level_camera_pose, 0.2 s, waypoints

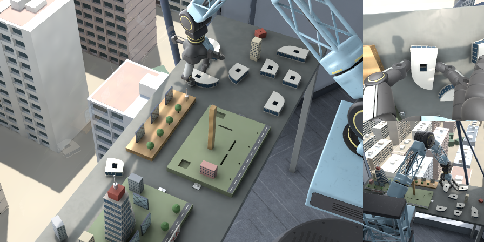R 57 1439 1616, 5 100 8, 57 -9 82, 54, tips 0 -40 176, 30 121 160, 0 37 178, -30 121 160. Base. Camera 1466, 0 72 69, 100 0 0
R514860654505600508557491582054t500500500i500500500m500500500r500500500 B500500500

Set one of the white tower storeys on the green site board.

R514860654505600508557490581038t500505499i500498501m500491498r500499501
